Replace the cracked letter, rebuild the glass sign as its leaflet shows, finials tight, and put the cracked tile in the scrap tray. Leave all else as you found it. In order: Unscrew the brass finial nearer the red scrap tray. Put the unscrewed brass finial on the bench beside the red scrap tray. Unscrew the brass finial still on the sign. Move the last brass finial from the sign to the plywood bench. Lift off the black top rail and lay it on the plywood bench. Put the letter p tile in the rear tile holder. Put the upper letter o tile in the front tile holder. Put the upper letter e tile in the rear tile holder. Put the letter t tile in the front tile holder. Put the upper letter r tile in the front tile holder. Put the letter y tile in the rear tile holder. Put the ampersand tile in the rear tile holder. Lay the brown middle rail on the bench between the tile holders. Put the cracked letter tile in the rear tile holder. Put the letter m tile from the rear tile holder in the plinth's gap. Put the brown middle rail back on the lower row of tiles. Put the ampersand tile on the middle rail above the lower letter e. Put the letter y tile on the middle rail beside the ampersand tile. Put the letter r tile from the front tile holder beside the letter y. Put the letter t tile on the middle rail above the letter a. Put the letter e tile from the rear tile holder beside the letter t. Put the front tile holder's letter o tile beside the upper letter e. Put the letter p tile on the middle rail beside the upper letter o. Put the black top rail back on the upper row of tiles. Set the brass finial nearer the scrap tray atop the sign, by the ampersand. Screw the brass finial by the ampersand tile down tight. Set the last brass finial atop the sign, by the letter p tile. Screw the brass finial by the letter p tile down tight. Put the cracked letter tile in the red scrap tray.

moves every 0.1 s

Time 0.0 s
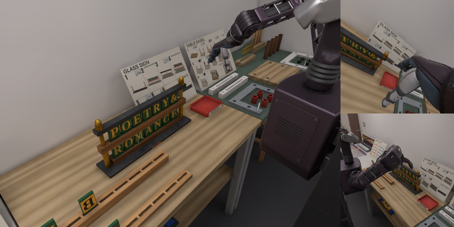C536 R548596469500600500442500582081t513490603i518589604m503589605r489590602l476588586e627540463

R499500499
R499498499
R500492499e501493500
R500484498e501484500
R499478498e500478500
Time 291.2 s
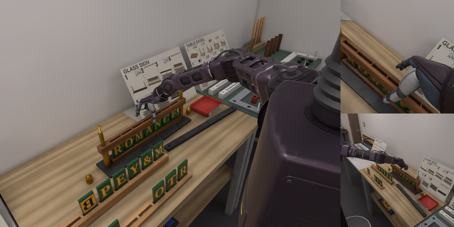C536 R472646451486598485418497557070t513498605i520580607m505583605r492533556l482533550e552574418

R502488463503503496500t500512500m500488500
R502491455503504496500t500512500i500493499m500488500
R501496450504505495500t500508500i500489500m500488500
R501500447505505494500t500506500i500489500m500488500
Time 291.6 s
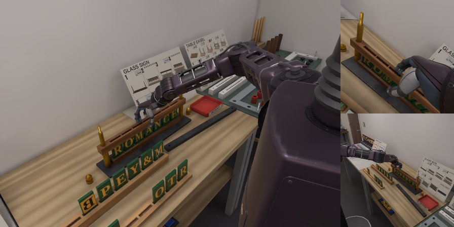C536 R474643434491599490420499561043t513514605i520570606m505568605r492533556l482533550e557570419

R500503446506505494500t500504500i500490500m500495500
R500507447506505495500m500495500
R500510452504505496500t500503500
R500512461503503496500t501509498i500495499m500493498r500500499l500500499e481511496
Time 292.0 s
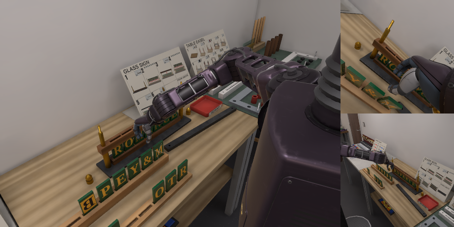C536 R474646414497600498425499566030t513517605i520560606m505560605r492533556l482533550e552575418

R501512474502502497500t500502500i500499500m500499500l500501500e485507497
R501510484l500501500
R501506491l500500501
Rr500500501
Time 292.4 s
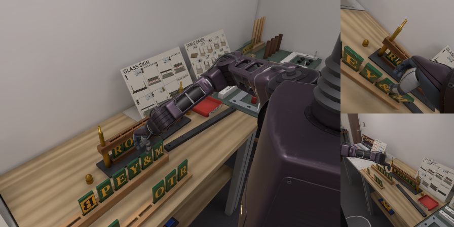C536 R474650406500600500426500567027t513520605i520559605m505559605r492533555l482533550e548577417

hold
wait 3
R500500500
hold
hold
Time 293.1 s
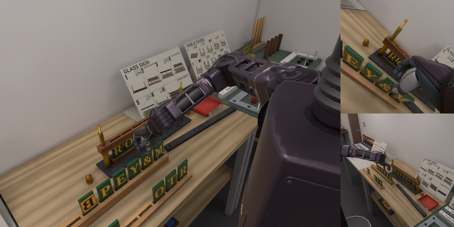C536 R474650407500600500426500567027t513520605i520559606m505559605r492533556l482533551e548577417

hold
R499505499500500499500t500506500i500494500m500495500
R499511499500501499500
R499516499t500506500i500494500m500495500
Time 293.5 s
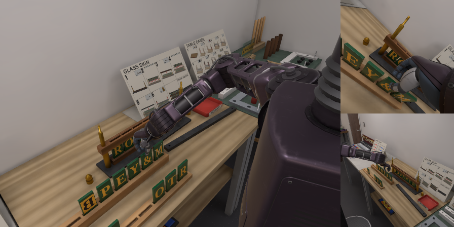C536 R474653407501600500427501568018t513524605i520554606m505555605r492533556l482533551e547578417

R500517499t500505500i500494500m500494500
R501512499t500505500i500494500m500495500
Rt500505500i500494500m500494500
Rt500505500i500494500m500494500
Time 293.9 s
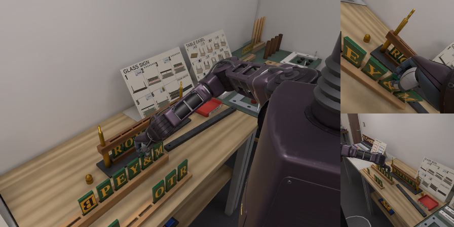C536 R474657407501600500427501568007t513529605i520548606m505549606r492533556l482533551e546581416

Rt500506500i500493500m500494500
Rt500501499i500499499
Rt500507497i499496498m500498498r500500499l500500499
Rt501513495i498495497m500497497r500500498l500500498
